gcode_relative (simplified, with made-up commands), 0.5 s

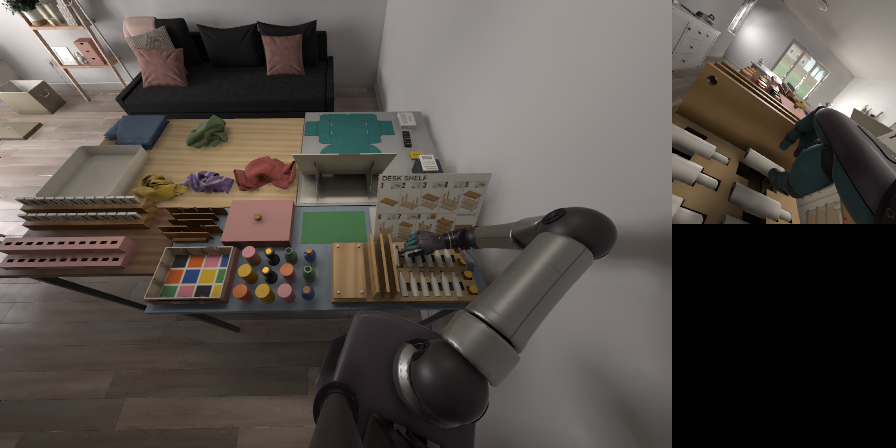R 441 69 94, -20 52 -83, -29 77 56, 16, tips 15 25 125, 15 68 126, 6 43 74, -10 40 66, -22 39 60. Camera 7 179 868, 49 20 -84, 38 -92 0

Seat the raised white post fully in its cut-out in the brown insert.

G91 G1 X-0.5 Y8.1 Z-11.7 A0.0 B0.0 C0.0 S16.1
